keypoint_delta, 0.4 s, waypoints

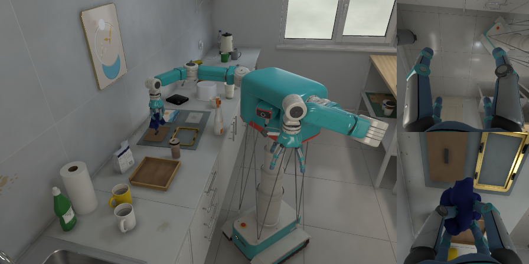R -279 802 1478, 0 100 0, 63 0 -78, 10, tips 0 -9 123, 16 0 122, 0 14 124, -14 0 123. L 291 646 828, 0 100 0, -53 0 85, 126, tips 0 73 123, 73 0 123, 0 -73 123, -73 0 123. Base. Camera 1852, -3 53 85, 100 5 0

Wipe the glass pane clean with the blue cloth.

R536503558509500495491501506t500522485i473500481m500467476r530500478 L500500500
